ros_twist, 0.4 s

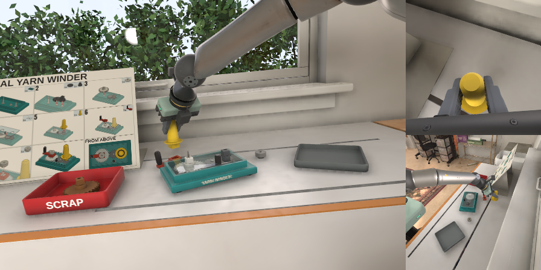R 650 485 80, 61 35 -72, 50 -87 0, 29. Camera -106 393 242, 97 0 -24, -2 -100 -9

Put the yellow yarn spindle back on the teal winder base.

twist: {linear: {x: -0.010, y: -0.008, z: 0.005}, angular: {x: 0.00, y: 0.00, z: -0.01}}
gripper: {position: 0.000}
